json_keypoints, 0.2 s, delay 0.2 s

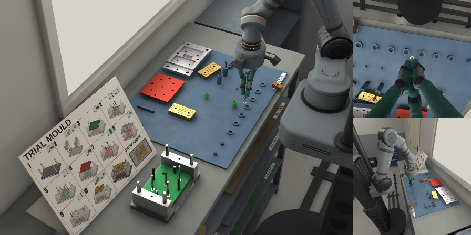R 333 -33 95, 0 0 -100, -76 65 0, 4. Base. Camera -127 1411 1331, 34 -66 -67, -89 -45 -1
{"arm": {"points": [332.7, -32.7, 215.0, 342.4, -40.8, 95.1, 323.9, -25.0, 95.0]}, "base": [0.0, 0.0, 0.000]}

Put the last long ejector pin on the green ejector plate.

{"arm": {"points": [357.0, 63.4, 232.9, 366.0, 58.7, 112.9, 348.1, 67.6, 112.9]}}
